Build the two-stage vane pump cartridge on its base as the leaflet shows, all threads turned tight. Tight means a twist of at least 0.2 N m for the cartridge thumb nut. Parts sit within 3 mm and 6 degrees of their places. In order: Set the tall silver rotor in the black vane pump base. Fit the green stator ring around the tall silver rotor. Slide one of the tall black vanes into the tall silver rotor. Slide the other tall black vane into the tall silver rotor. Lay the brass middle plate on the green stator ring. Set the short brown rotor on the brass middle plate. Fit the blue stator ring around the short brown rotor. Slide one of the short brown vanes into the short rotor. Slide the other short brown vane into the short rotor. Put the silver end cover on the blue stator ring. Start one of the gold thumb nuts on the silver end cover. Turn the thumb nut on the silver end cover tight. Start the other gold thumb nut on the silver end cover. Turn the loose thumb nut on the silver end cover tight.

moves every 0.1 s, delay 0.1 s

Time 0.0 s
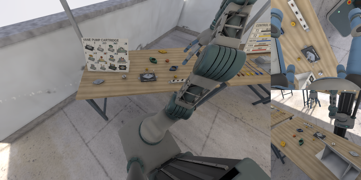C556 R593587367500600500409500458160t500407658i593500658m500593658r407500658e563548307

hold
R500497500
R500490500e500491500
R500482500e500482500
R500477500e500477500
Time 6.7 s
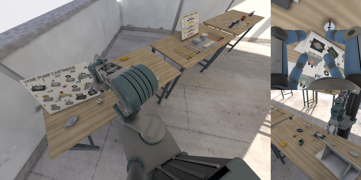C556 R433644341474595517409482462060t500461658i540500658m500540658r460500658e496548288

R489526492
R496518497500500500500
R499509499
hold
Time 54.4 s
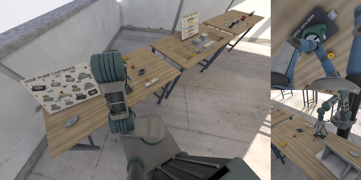C556 R469655367501600499439501580001t500490657i602500654m500510657r403500656e480553306

R500506500
R500506500i497500501
R500506500
R500505500
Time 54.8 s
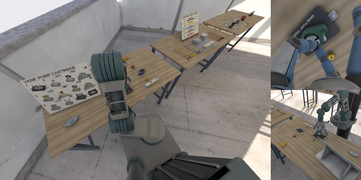C556 R469657367501600499439501580001t500490657i598500655m500510657r403500656e480553308

R500505500
R500506500
R500506500
R500506500
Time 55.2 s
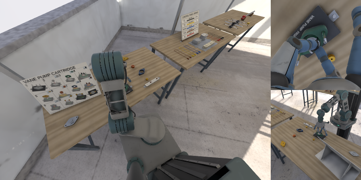C556 R469660367501600499439501580001t500490657i598500655m500510657r403500656e480554309

R500506500
R500506500
R500505500
R500505500
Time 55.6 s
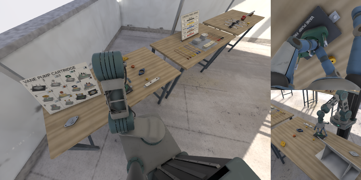C556 R469662367501600499439501580001t500490657i598500655m500510657r403500656e479554310

R500506501
R501506501
R501505500
hold
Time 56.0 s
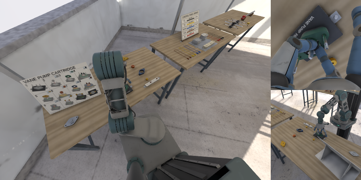C556 R469664367501600499439501580001t500490657i598500655m500510657r403500656e479555311

R500501500
hold
hold
hold
